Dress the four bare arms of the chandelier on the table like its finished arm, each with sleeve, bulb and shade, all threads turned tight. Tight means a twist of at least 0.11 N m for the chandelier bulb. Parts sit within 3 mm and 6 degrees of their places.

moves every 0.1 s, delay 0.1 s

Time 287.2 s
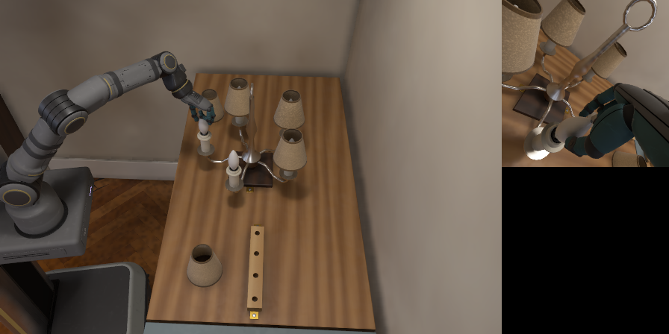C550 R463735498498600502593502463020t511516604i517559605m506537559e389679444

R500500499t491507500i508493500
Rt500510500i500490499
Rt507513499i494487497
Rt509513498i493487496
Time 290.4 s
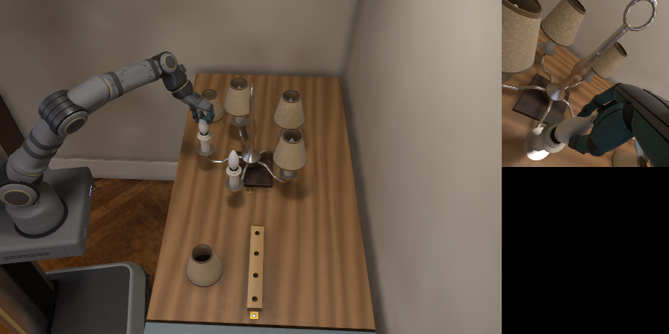C550 R464736498498600502593502463013t511520605i515554605m506537559e389679444

Rt504500499i498502500
Rt502496499i499505500
Rt501496500i499505500
Rt497497500i504503500
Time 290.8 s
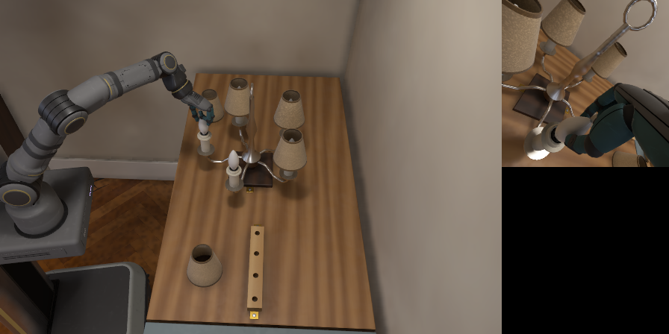C550 R463736498498600502593502463016t515518604i512557605m506537559e389679444

Rt490500500i510500500
R500500499t485504500i514496500
Rt486506500i513494500
Rt493508500i506493499
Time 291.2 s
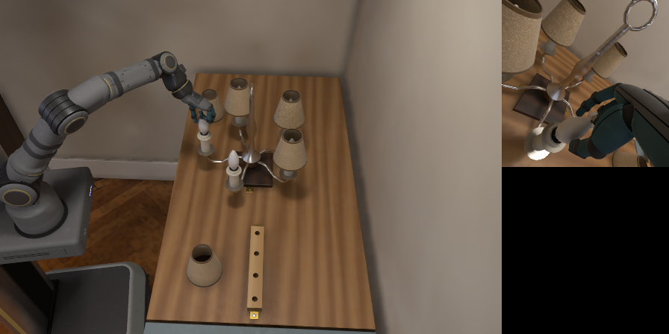C550 R463736498498600502593502463019t507517604i521558605m506537559e389679444

Rt502511499i499490498
Rt508513499i494487497
Rt510509499i493489497
hold
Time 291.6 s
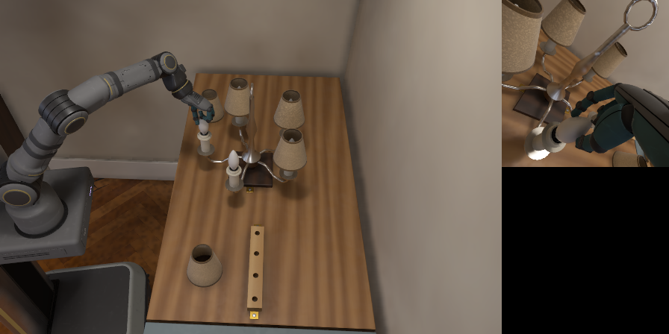C550 R463736498498600502593502463006t502525604i526550605m506537559e389679444

Rt510508499i494491497
Rt510508498i494491496
Rt511509497i493491496
Rt511509497i493491496
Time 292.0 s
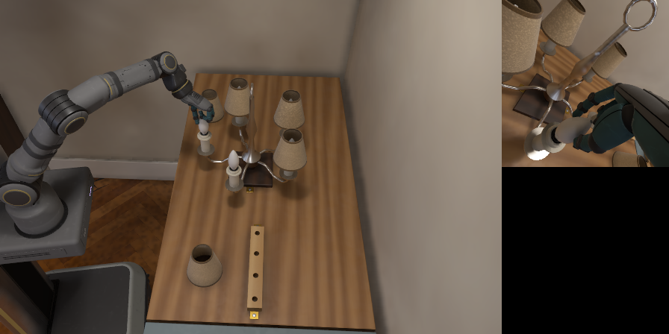C550 R463736498498600502593502463009t504523604i524551605m506537559e389679444

Rt511511497i493490496
R500500499t510512497
Ri497488497
Rt504500499i497500500
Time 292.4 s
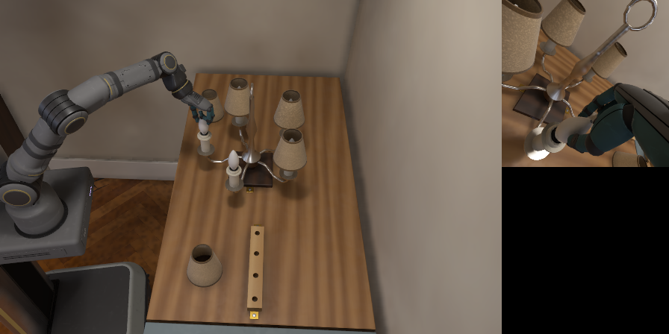C550 R463736498498600502593502463013t512520605i515555605m506537559e389679444

Rt502497499i498503500
Rt502496500i499505500
Rt499497500i501504500
Rt493498500i507502500
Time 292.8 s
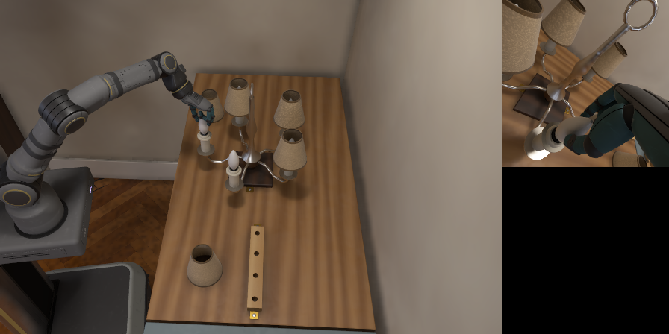C550 R463736498498600502593502463017t515518604i512557605m506537559e389679444

Rt486502500i512498500
Rt484505500i514495500
Rt490507500i510493500
Rt499510500i502491499
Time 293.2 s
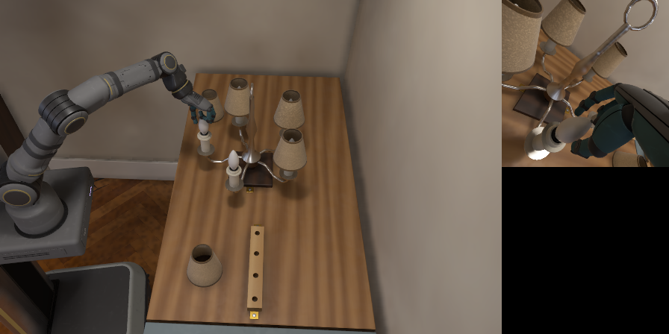C550 R463736498498600502593502463016t501518604i525557606m506537559e389679444

Rt506513499i495487497
Rt509513498i493487496
R500500499t510508499i494490497
Ri494491497
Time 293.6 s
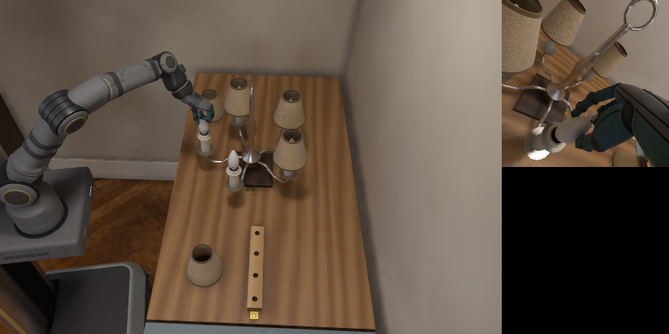C550 R463736498498600502593502463006t502525604i526550605m506537559e389679444

Rt510507498i493491496
Rt510508498i493491496
Rt511509497i493490496
Rt511510497i494490496
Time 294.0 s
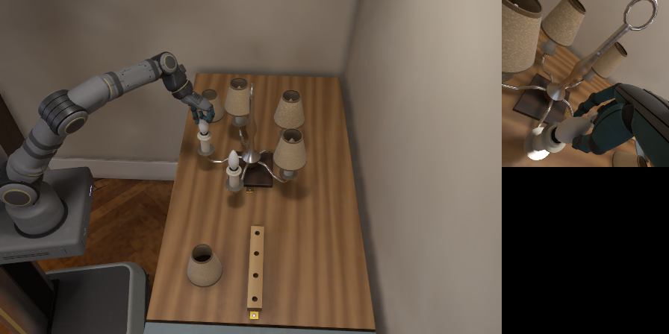C550 R463736498498600502593502463010t505523604i522553605m506537559e389679444

Rt510512496i494489496
Rt509513496
hold
Rt502499500i498502500
